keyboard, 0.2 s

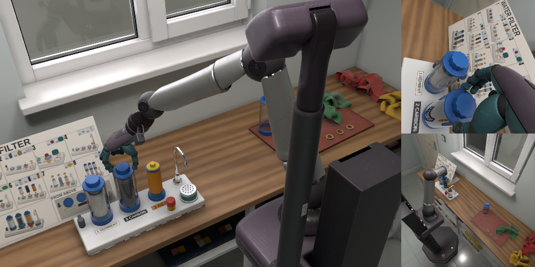R -270 860 971, 2 100 1, -100 2 1, 56, tips 15 11 124, 24 81 125, 7 82 125, -10 40 66, -22 39 60. Base. Camera 1868, -2 61 79, 100 4 0

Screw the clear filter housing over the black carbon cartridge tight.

> q24
